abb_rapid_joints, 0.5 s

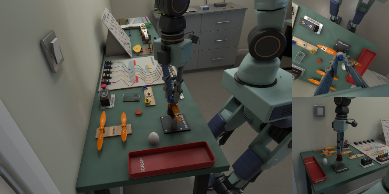R joints 35 6 44 123 -5 53 158, 386 47 138, -1 0 -100, -57 82 1, 20. Torso joints 332. Camera 567 540 494, -15 -81 -57, -97 23 -8
MoveAbsJ [34.6,6.4,44.3,122.6,-5.4,53.5,158.0], vmax, fine, tool0;
g_MoveTo 20.5;
Set_torso [332.5];

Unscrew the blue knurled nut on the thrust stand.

MoveAbsJ [34.6,6.4,44.4,122.7,-5.4,53.4,157.6], vmax, fine, tool0;
g_MoveTo 0.0;
